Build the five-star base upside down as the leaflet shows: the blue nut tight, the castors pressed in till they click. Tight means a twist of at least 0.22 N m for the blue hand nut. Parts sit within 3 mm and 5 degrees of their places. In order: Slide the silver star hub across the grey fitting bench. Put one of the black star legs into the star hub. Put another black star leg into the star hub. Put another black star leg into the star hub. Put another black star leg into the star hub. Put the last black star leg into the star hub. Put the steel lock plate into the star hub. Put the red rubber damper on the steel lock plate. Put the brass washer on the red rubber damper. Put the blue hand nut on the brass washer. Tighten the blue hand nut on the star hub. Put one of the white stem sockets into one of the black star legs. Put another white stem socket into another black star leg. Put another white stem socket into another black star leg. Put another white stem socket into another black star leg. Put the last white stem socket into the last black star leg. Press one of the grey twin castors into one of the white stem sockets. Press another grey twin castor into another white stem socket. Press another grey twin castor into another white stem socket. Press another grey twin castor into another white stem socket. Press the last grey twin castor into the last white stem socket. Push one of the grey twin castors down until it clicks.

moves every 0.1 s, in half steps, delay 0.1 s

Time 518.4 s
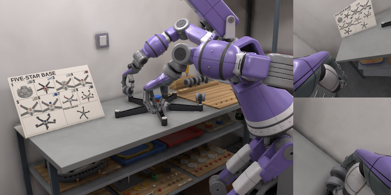C517 R466629710500600501432499573043t515516624i524574625m507575625r490543556e548543700 L506594512500600500595500469000t514459623i522450625m504450625r487449622e593555466

R501490498
hold
hold
hold
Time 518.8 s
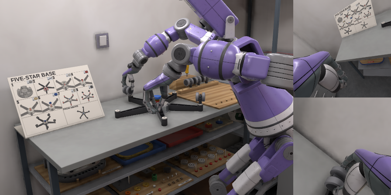C517 R466628710500600501432500573043t515516624i524574625m507575625r490543556e549543700 L506594512500600500595500469000t514459623i522450625m504450625r487449622e593555466

R500494500
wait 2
R500498500
R498500499
R497500497
R495500496
R495500496
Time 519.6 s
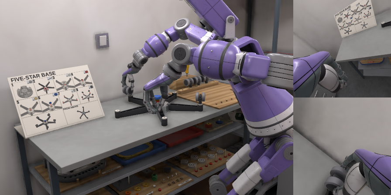C517 R466628710500600501432499573043t515516624i524574625m507574625r490543556e548543700 L506594512500600500595500469000t514459623i522450625m504450625r487449622e593555466

R495498496
R497498497
hold
hold
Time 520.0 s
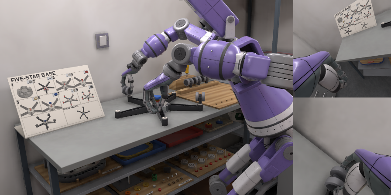C517 R465628709500600501432500573043t515516624i524574625m507575625r490543556e548543700 L506594512500600500595500469000t514459623i522450625m504450625r487449622e593555466

R499502497
R499506497
R499506497t506542485m499479493
R497506497
R494506493
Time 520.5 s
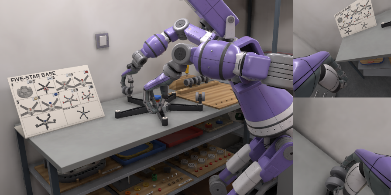C517 R465629709500600501432499573043t514516624i524574625m507575625r490543556e547543699 L506594512500600500595500469000t514459623i522450625m504450625r487449622e593555466

R494506493
hold
hold
hold
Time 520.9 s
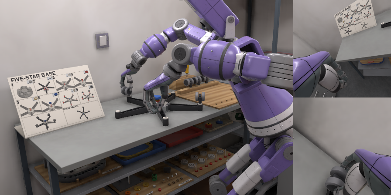C517 R464629708500600501431499573043t514516624i524574625m507575625r490543556e546543699 L506594512500600500595500469000t514459623i522450625m504450625r487449622e593555466

R501508498t508542485
R501510498
R499510497
R497510497
R497510497
R497510497
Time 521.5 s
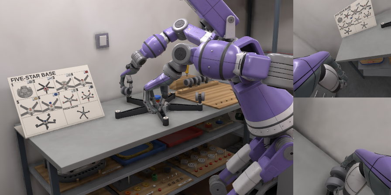C517 R463629707500600501431499573043t514516624i524574625m507575625r490543556e546543698 L506594512500600500595500469000t514459623i522450625m504450625r487449622e593555466

R496510494
R496510494t510543485
R496510494
hold
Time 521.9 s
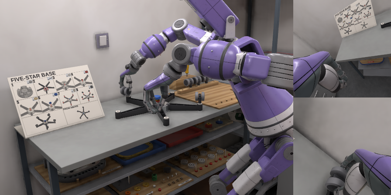C517 R463629707500600501431499573043t513516624i524574625m507575625r490543556e545543698 L506594512500600500595500469000t514459623i522450625m504450625r487449622e593555466

R496510494
R496510494
hold
hold
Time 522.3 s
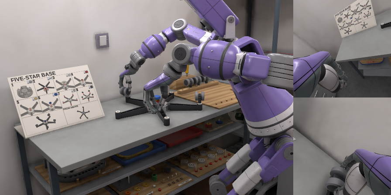C517 R462629706500600501431499572043t513516624i524574625m507575625r490543556e544543697 L506594512500600500595500469000t514459623i522450625m504450625r487449622e593555466

R501506498t512543485
R501502498
R502502501
hold
R504502502
hold
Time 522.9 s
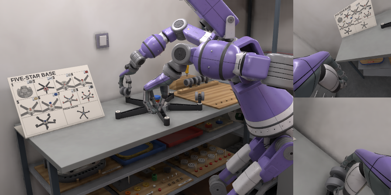C517 R462629706500600501431499572043t514516624i525574625m507575625r490543556e545543697 L506594512500600500595500470000t514459623i522450625m504450625r487449622e593555466

hold
hold
R502506501500500500500t512543485m498478493
R501508498500496500500
R500508496500492500500
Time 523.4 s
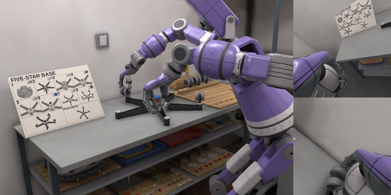C517 R462629706499600501430499571043t515516624i525574625m507575625r490543556e545543698 L506594512500600500595500469000t514459623i522450625m504450625r487449622e593555466

R498508495498492499500
R497508492498494499500
R495508491
R494508489500498500500
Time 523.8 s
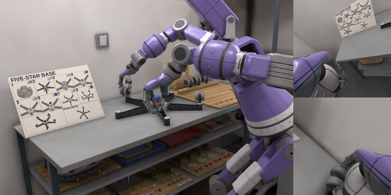C517 R462629706499600501426499567043t517516624i524574625m506574625r490543556e546544698 L506594512500600500595500469000t514459623i522450625m504450625r487449622e593555466

R493508491500498500500
R493508491498496499500
R495506491
R498504495
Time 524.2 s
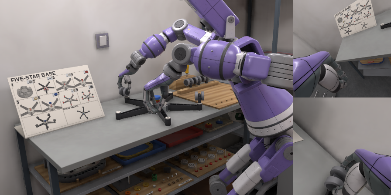C517 R461629705500600500424499565043t517516624i524574625m506574625r490543556e545544698 L506594512500600500595500469000t514459623i522450625m504450625r487449622e593555466

R499502497500502500500
R499502497
hold
hold
R500500500500500500500
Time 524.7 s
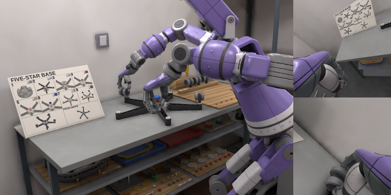C517 R461629704500600501424499565043t517516624i524574625m506574625r490543556e545544698 L506594512500600500595500469000t514459623i522450625m504450625r487449622e593555466

hold
hold
Rt507543484m499480493
R500500500500500500500
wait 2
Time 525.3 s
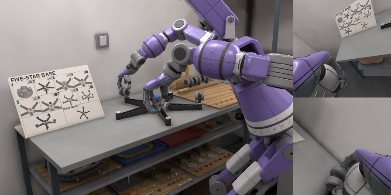C517 R461629705500600501423499564043t518516624i524574625m507574625r490543556e546544698 L506594512500600500595500469000t514459623i522450625m504450625r487449622e593555466

hold
Rt505531492i498484497m499485496
Rt501509499i499495499m500496499
Rt500499500i500501500m500501500
Rt500499500i500501500m500501500
Rt501499500i500502500m500502500
Rt501499500i500502500m500502500
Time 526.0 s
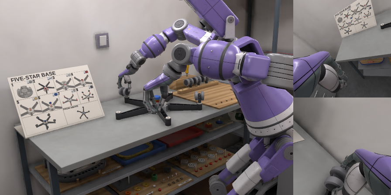C517 R461629705500600501423499564049t517513624i524576626m507576626r490543556e546544698 L506594512500600500595500469000t514459623i522450625m504450625r487449622e593555466

Rt500495500i500506500m500506500r500499502
Rt499494500i500507500m500507500r500499505
Rt498497500r500499505
Rt498500500r500499505
R500498500t498502500r500499505
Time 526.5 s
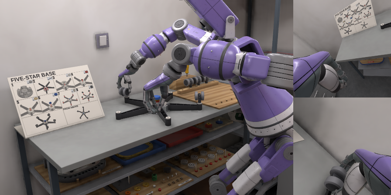C517 R461629705500600501423499564060t517508624i524583626m507583626r490542560e545544698 L506594512500600500595500469000t514459623i522450625m504450625r487449622e593555466

R501486498500504500500r500499504
R502470496r500499503
R507452499500498500500
R521442502500490500500
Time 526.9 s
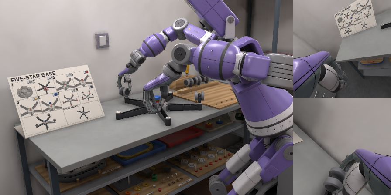C517 R461626704500600501424499565059t515510624i524584626m507584626r490541565e546542698 L506594512500600500595500469000t514459623i522450625m504450625r487449622e593555466

R553448507498476499500
R582462511497464501500
R603482513497456501500i499500500
R606494512497454501500
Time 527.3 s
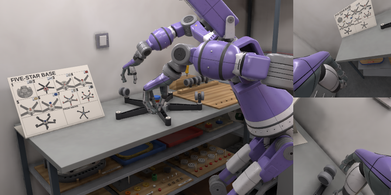C517 R471615706499600500415499553059t515510624i524584626m507584626r490540566e562540706 L506595512500600500595500469000t514459623i522450625m504450625r487449622e593555466

R586502506496462498500
R566504504496468498500
R556504502498472499500e566662513
R558504501498472499500
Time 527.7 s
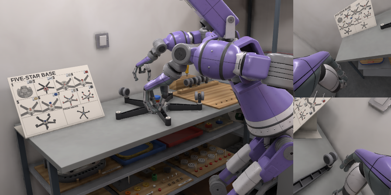C517 R489614707498600498404499528059t515510624i523584626m507584626r490540566e587559717 L506594512500600500595500469000t514459623i522450625m504450625r487449622e593555466

R581504508499464497500
R604502512499454497500
R616504514497450497500
R613504515497450497500
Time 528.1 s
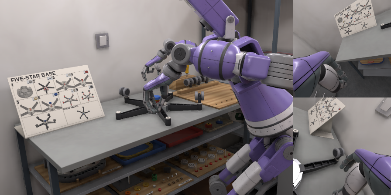C517 R504614708498600496400499502059t515510624i523584626m507584626r490540566e599593712 L506594512500600500595500469000t514459623i522450625m504450625r487449622e593555466

R604502512497454497500
R596502510499458497500
R583502509499462497500
R566506508498470495500
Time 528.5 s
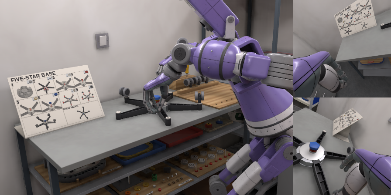C517 R526615710500600495405498470059t515510624i523584626m507584626r490540566e609604706 L506594512500600500595500469000t514459623i522450625m504450625r487449622e593555466

R541514506498482495500
R520520504499492497500
hold
R502506501
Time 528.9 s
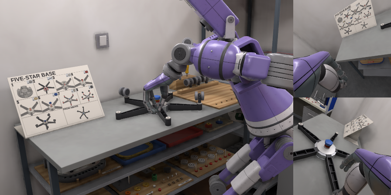C517 R536617712502600494410499456059t515510624i523584626m507584626r490540566e612607703 L506594512500600500595500469000t514459623i522450625m504450625r487449622e593555466

hold
hold
hold
B497497502
B492492505
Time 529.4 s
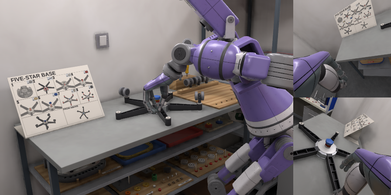C517 R536618712503600494410500456059t515510624i523584626m507584626r490540566e612607703 L506594512500600500595500470000t514459623i522450625m504450625r487449622e593555466

B487486508
B482481510
B477476513
B473472516
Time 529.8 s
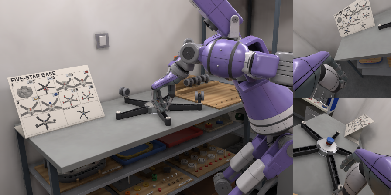C517 R539618716503600494411500454059t515510624i523584626m507584626r490540566e615607708 L514595515500600500596500472000t514459623i522450625m504450625r487449622e600555470

B470468518
B468466519
B465463521
B464462521
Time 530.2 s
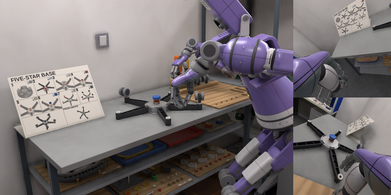C517 R546618725503600494414500449059t515510624i523584626m507584626r490540566e622607720 L532594523500600500597500477000t514459623i522450625m504450625r487449622e619555482

B464461522
B464461522
B465463521
B466465520
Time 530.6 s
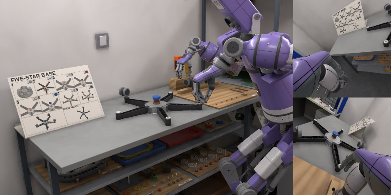C517 R554618736503600494417500444059t515510624i523584626m507584626r490540566e630607736 L552594534500600500599500483000t514459623i522450625m504450625r487449622e642555499

B468466519
B472470517
B476474515
B481480512
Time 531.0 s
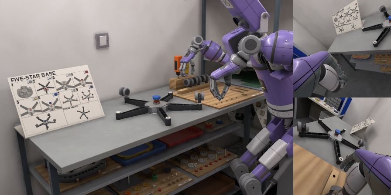C517 R560618746504600494420500440059t515510624i523584626m507584626r490540566e636607751 L569594545500600500599500489000t514459623i522450625m504450625r487449622e661555514

B485484509
B489489506
hold
hold
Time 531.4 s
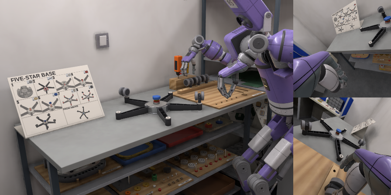C517 R562618751504600494422500438059t515510624i523584626m507584626r490540566e638607758 L577594549500600500600500491000t514459623i522450625m504450625r487449622e671555523

hold
hold
hold
hold
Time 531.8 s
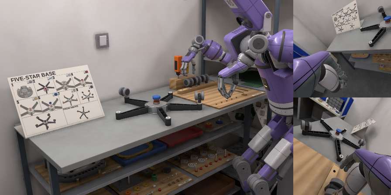C517 R562618750504600495422500438059t515510624i523584626m507584626r490540566e639607758 L576595549500600500600500491000t514459623i522450625m504450625r487449622e671555523

hold
hold
R501510503
R504522506
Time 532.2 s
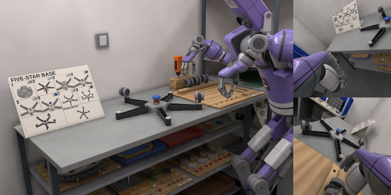C517 R562618750504600495422500438059t515510624i523584626m507584626r490540566e639607758 L576594549500600500600500491000t514459623i522450625m504450625r487449622e671555523

R504534506
R503538503
R500536500
R500532500
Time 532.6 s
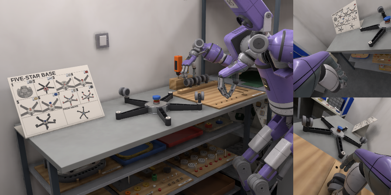C517 R563625751504600494422500438059t515510624i523584626m507584626r490540566e641609757 L576594549500600500600500491000t514459623i522450625m504450625r487449622e671555523

R500526500
R500518500502500501500
R500510500
hold
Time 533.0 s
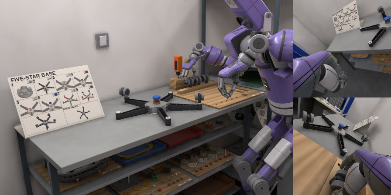C517 R563630751504600495422500438059t515510624i523584626m507584626r490540566e642611755 L576594549500600500600500491000t514459623i522450625m504450625r487449622e671555523

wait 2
Rt500505500i500496500m499494500
hold
Ri500496500m500494500
Rt500504500i500495500m500494500
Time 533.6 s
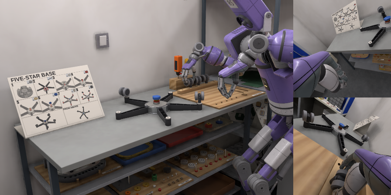C517 R563630751504600495422500438052t515513625i523581626m506580626r490540566e642611755 L576594549500600500600500491000t514459623i522450625m504450625r487449622e671555523

Rt500504500i500495500m500494500
Rt500499500i500495500m500499500
Rt500500499i500499500m500498499
Rt501516498i500493499m500491497r500500499
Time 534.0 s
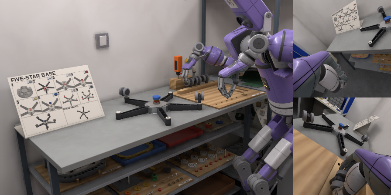C517 R563630751504600495422500438047t515514625i523576626m506576626r490540566e642611755 L576594549500600500600500491000t514459623i522450625m504450625r487449622e671555523

Rt502533493i499486497m500484495r500500497
Rt504543487i498480495m499479493
R500492500t503541487r500500497
R500478500t504542485i498479494m499478492r500500497
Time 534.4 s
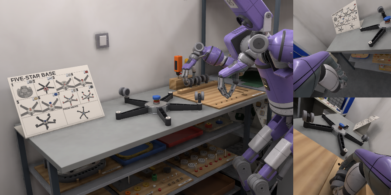C517 R563630751504600495422500438044t515516624i524575625m506575625r490540564e642611755 L576594549500600500600500491000t514459623i522450625m504450625r487449622e671555523

R499462497500502500500
R496446494500506500500t503541486r500500497
R488444482500520500500
R479456467500540500500r500501497
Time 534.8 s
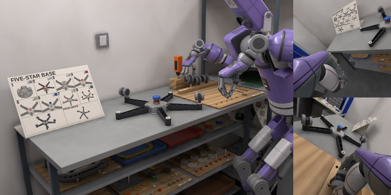C517 R562623751504600495421500439043t516517624i523575625m506575625r490540560e641609757 L576594549500600500600500491000t514459623i522450625m504450625r487449622e671555523

R474476454502554501500
R470490448502560501500
R470498448500562500500i498479495r500501498
R468500447500564500500
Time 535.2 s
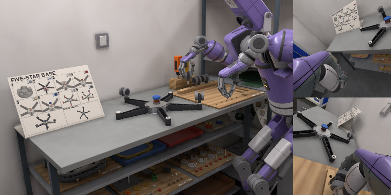C517 R557617742502600496405501470043t515517624i523575625m506575625r490541557e640609757 L576594549500600500600500491000t514459623i522450625m504450625r487449622e671555523

R469500445502562501500
R469498445502562501500
R469498445502562501500e431454525
R468500447500562500500
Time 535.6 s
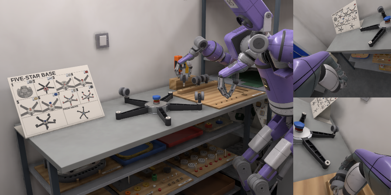C517 R551617731501600497401501514043t515517624i523575625m506575625r490542556e633604760 L576594549500600500600500491000t514459623i522450625m504450625r487449622e671555523

R472498453500552500500
R481498468500540500500e430396522
R487500479500530500500e444420509
R490502483498528499500e450478494
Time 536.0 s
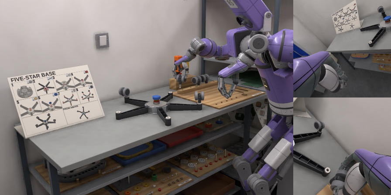C517 R545617722499600498413500550043t515517624i523575625m506575625r490542556e616586766 L576595549500600500600500491000t514459623i522450625m504450625r487449622e671555523

R488500482498526499500e448534478
R486500477500524500500e442554467
R487500475500522500500e443540465
R489500476500522500500e447492477
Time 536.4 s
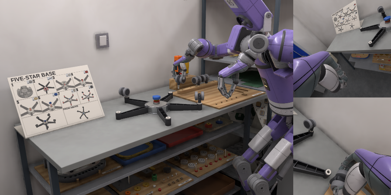C517 R543617718499600498424501565043t515517624i523575625m506575625r490542556e605588762 L576594549500600500600500491000t514459623i522450625m504450625r487449622e671555523

R488500477501522498500e448454489
R487498479501524498500e449436491
R487500479500524500500e455436489
R487500479500526500500e453434482
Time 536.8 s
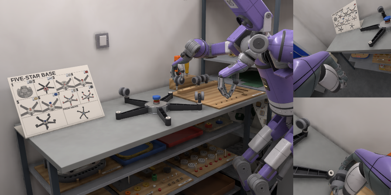C517 R540617713499600499436501577043t515517624i523575625m506575625r490542556e594583758 L576594549500600500600500491000t514459623i522450625m504450625r487449622e671555523

R488500477501528498500e451436477
R486498477501530498500e450444470
R484498476501530498500e453452467
R481498468501536498500e444450452
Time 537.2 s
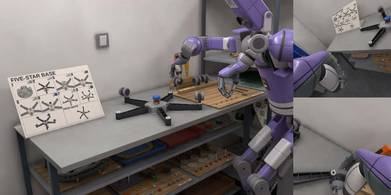C517 R537617709500600499453501588043t515517624i523575625m506575625r490542556e584570753 L576594549500600500600500491000t514459623i522450625m504450625r487449622e671554523

R476498459501546498500e438448441
R475498461501546498500e442460436
R479498467501540498500e457468447
R486498477500528500500e473480462
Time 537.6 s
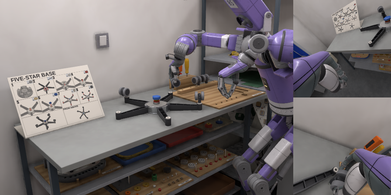C517 R533617701500600500481500598043t515517624i523575625m506575625r490542556e572560742 L576595549500600500600500491000t514459623i522450625m504450625r487449622e671555523

R490498483500520500500e482488475
R496502490e489496485
hold
hold
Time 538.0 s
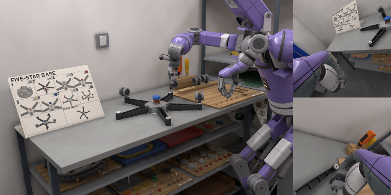C517 R531617698501600500497500600043t515517624i523575625m506575625r490542556e568558735 L576595549500600500600500491000t514459623i522450625m504450625r487449622e671555523

hold
hold
R500498500500502500500 B501504502
B502509505
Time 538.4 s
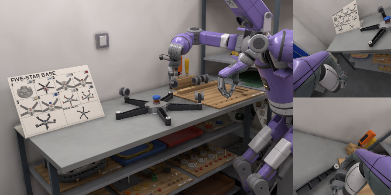C517 R531617697501600500497500600043t515517624i523575625m506575625r490542556e568557735 L576594549500600500600500491000t514459623i522450625m504450625r487449622e671555522

R499500497500500500500 B504515508
R500500496 B505519510
B506524512
B507527514
